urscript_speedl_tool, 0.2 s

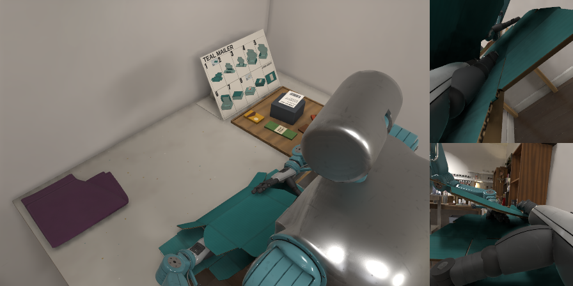R 231 1006 782, -15 61 -78, -86 -47 -21, 96, tips 75 -29 98, 27 147 92, 6 157 97. L -10 1053 604, 23 92 32, -55 39 -74, 32, tips 55 -105 73, 25 -147 93, 6 -157 97. Base. Camera 1818, 0 67 74, 100 0 0

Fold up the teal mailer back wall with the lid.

speedl(in_tool([0.067, 0.047, -0.089, 0.50, 0.18, 0.64]), a=5) # right
rq_move(0) # right
set_thumb([0.000, 0.000, 0.000]) # right
set_index([0.000, 0.000, 0.000]) # right
set_middle([0.000, 0.000, 0.000]) # right
speedl(in_tool([0.000, 0.000, 0.000, 0.00, 0.00, 0.00]), a=5) # left
rq_move(210) # left
set_thumb([0.000, 0.000, 0.006]) # left
set_index([0.003, 0.006, 0.007]) # left
set_middle([-0.004, 0.011, 0.006]) # left
set_base([0.000, 0.000, 0.00])
